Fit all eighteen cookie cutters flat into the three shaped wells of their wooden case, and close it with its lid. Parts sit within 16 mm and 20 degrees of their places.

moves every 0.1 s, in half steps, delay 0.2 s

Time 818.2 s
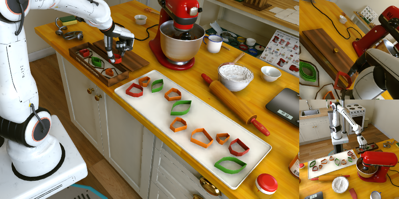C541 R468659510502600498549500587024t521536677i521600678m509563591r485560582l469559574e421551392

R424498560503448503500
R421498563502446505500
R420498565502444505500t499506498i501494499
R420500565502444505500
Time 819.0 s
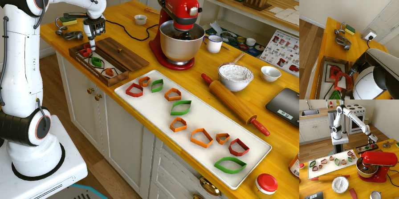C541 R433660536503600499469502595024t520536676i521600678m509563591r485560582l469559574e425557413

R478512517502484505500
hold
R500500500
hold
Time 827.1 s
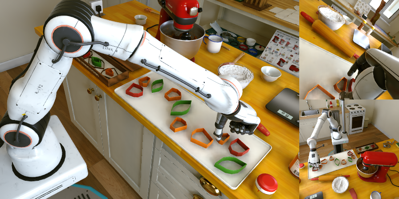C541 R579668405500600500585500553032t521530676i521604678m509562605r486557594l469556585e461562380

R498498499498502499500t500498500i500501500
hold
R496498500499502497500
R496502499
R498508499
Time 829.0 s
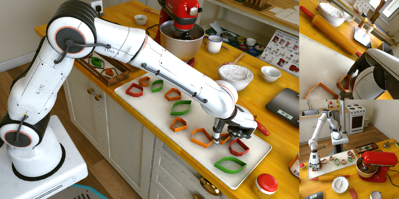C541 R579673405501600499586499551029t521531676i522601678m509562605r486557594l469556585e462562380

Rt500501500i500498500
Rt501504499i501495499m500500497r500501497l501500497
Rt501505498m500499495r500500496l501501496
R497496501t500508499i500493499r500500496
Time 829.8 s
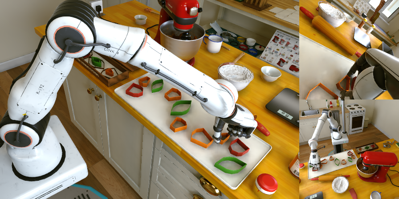C541 R579672405501600499586499551025t521533677i521598678m509562598r486557588l470557579e461562380

R476448518500506500500
R456452534500512500500m500501497r500501497l500501497
R436464552499520502500
R425480563499522502500m500501498r499502498
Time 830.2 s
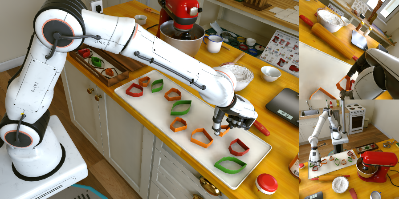C541 R576662408502600500588499548025t521533677i521598678m510562594r486558584l470558576e456559381

R426490561500520500500
R430496558499520502500
R433498555499520502500
R434500553499520502500
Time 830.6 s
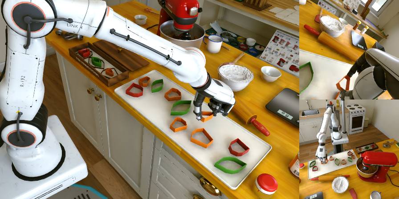C541 R560658420502600500594498533026t521533677i521598678m510563591r486560581l469559574e440553384

R434498553499520502500
R432498557499520502500
R426498561499522502500
R423500564499524502500
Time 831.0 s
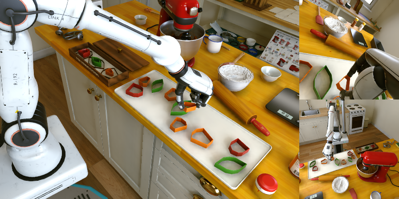C541 R546658432501600500598499518026t521533677i521598678m510563591r486560581l469559574e430551384

R414500571499526502500
R407500577499528502500
R406500579499528504500
R404502578499528504500
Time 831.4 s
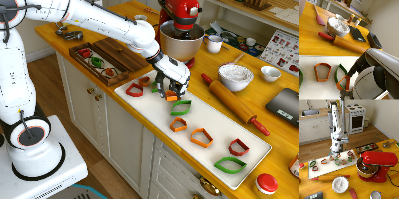C541 R528658447502600500600498499026t521533677i521598678m510563591r486560581l469559574e422550384

R405502576500528504500
R404502578500528504500
R404502578500528504500
R404504578500528504500
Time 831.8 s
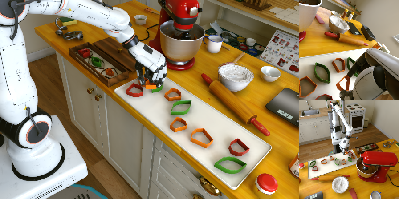C541 R507658463503600500597497477026t521533677i521598678m510563591r486560581l469559574e422550387

R404502578500528506500
R404504578500528506500
R405506576500528506500
R407510573500528504500
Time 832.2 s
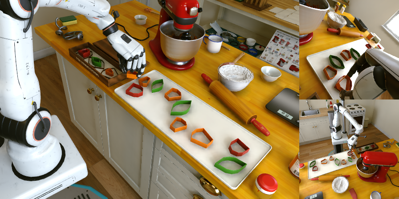C541 R486658480503600500590498457026t521533677i521598678m510563591r486560581l469559574e423552399

R413516569500526504500
R425522558502522507500
R447522541502516507500
R467518523500510504500
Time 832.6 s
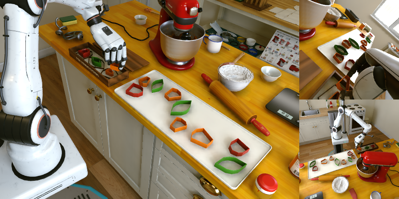C541 R467660496502600499580498439026t521533677i521598678m510563591r486560581l469559574e422558416

R484510509
R496504500
hold
R499500497501500503500
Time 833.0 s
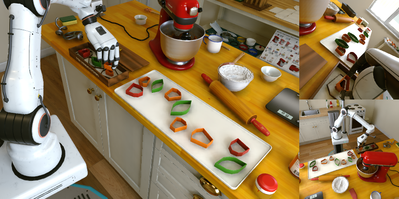C541 R460663501501600499576499434026t521533677i521598678m510563591r486560581l469559574e421562424

hold
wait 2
R501498498
R501498496t499507499r500501500
hold
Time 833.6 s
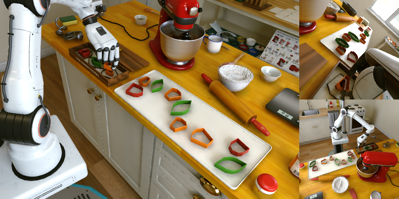C541 R460664501500600499576500434026t521533677i521598678m510563591r486560581l469559574e421562424

R501498496
hold
hold
R499500491501502496500
R499500487502504494500
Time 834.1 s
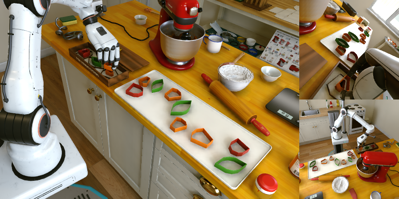C541 R461664500500600499576500434026t520533677i521598678m510563591r486560581l469559574e421562424

R499500491501502496500t501507499
R500502496
R499510497
R499516497
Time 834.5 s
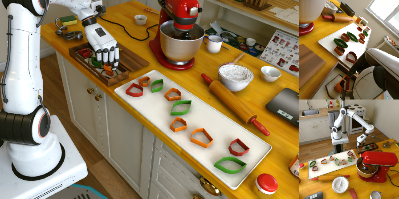C541 R461664499502600500575499433026t520533677i521598678m510563591r486560581l469559574e421561423

R500520500
R502522501
R500522500
R500518500501502498500
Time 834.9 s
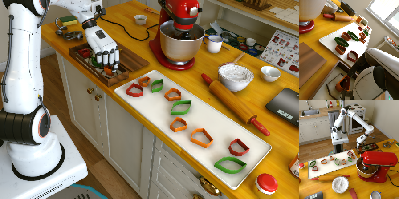C541 R461667499502600500575498433026t520533677i521598678m510563591r486560581l469559574e421562424

R501512498
R501506498
Rt502506499
hold
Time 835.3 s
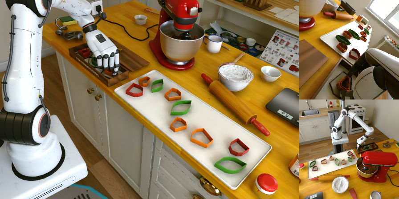C541 R461672500503600500574498433026t520534677i521598678m510563591r486560581l469559574e421564427

hold
R499502497t501503499i501496499
Rt499500500i500499500
R499500497t500499500i500501500
R499496497t500498500i500502500
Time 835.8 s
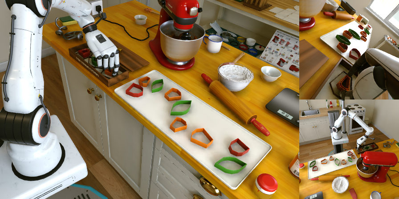C541 R461672500503600501574498433026t520534677i521599678m510563591r486560581l469559574e421564427

R501484498t500498500i500502500
R501470496t500497500i500503500
R506456491t500493500i500508500m500499505r500498504l500499502
R512452485t501495500i500506500m499500508r500497505l501496505
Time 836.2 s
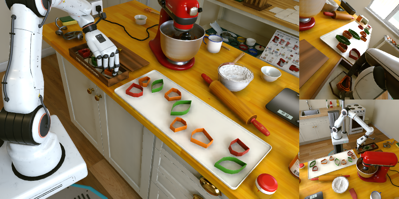C541 R461671500503600500574498433029t520531677i521601679m510563591r486560581l469559574e421563426

R533460470500504500500m499500509r500496505l501497505
R553474452499508502500m500500508r500497505l500499503
R576486433499510502500r500500503l501500502
R587494423500512500500m500500503r500500503l501500502
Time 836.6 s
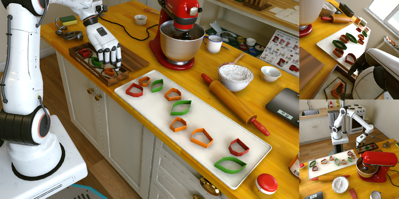C541 R464662497503600501573498432038t521526677i521608679m509562599r486557587l469555578e422560421

R593498417500514500500r500500503l501500502
R593498417498512499500m500500501r500500503l500500503
R594498415498512499500r500501502
R593498417498514499500r500501502l500500503
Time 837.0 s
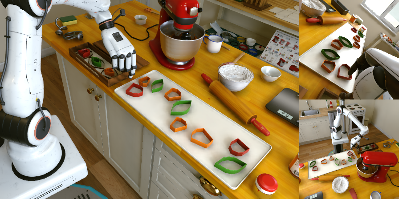C541 R483660481501600501567500426038t521525677i521608679m509562605r486556591l470556581e427557412

R593498417499514497500r500501501
R592500416499512497500
R592500414499512497500
R594498415499514497500
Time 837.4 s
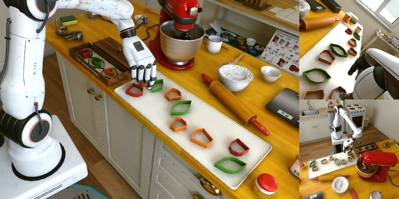C541 R504660464501600501560500420038t521525677i521608679m509562605r486557594l469555585e432555406

R595498417499514497500
R593500417498512499500
R593500417498512499500
R593498417499512497500
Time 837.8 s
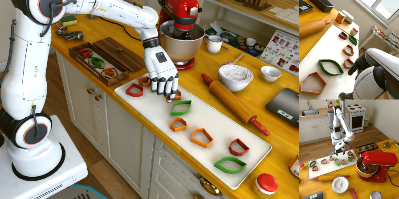C541 R525660446500600501552501414038t521525677i521608679m509562605r486557594l469555585e438556403

R593500417499512497500
R594500415499514497500
R593500417499514497500
R595500417499512497500
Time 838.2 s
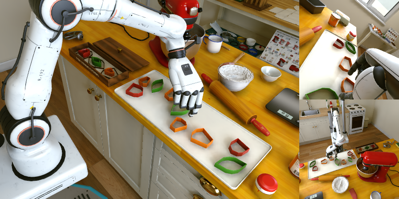C541 R546660428499600501544501410038t521525677i521608679m509562605r486557594l469555585e448559401

R595502417499512497500
R593506417499512497500
R587516421499512497500
R580524429499510497500
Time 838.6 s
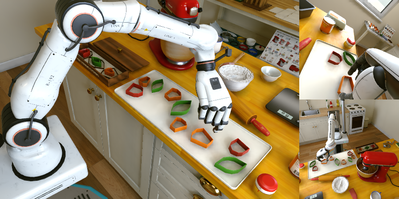C541 R567661410499600501535501406038t521525677i521608679m509562605r486557594l469555585e462565399

R560528446499508497500
R537526465498506495500
R519516484
R506506496499500497500
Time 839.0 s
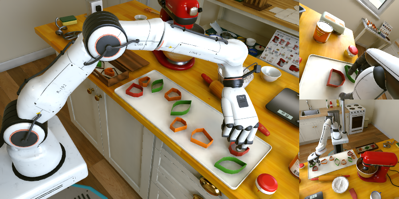C541 R584665395498600501527502404038t521525677i521608679m509562605r486557594l469556585e476575396

R499502502
hold
hold
hold
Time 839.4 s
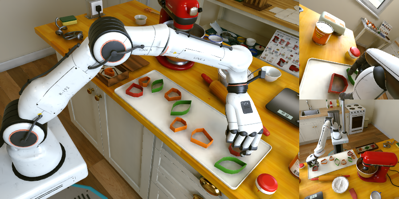C541 R587668393499600500526501403038t521525677i521608679m509562605r486557594l469556585e478578396

hold
hold
R497498501
hold
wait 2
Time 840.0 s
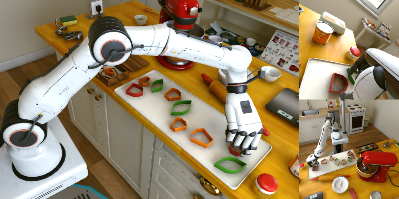C541 R587668394499600500526500403038t521525677i521608679m509562605r486557594l469556585e478578396

R496498500
R495498502500502500500
R497500501
R498504499
R498510499
R498514499
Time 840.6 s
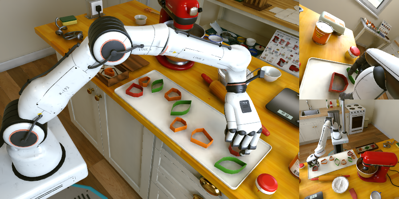C541 R586668394499600500525500403038t521525677i521608679m509562605r486557594l469556585e478578397

R498518499
R498516499
R498512499
R498506499
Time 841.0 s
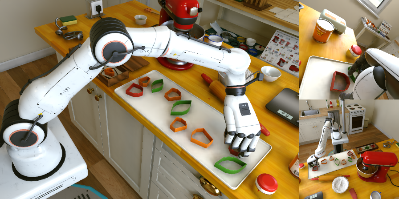C541 R586671394499600500525500403038t521525677i521608679m509562605r486557594l469556585e479579397

hold
hold
hold
Rt500506500i500493499
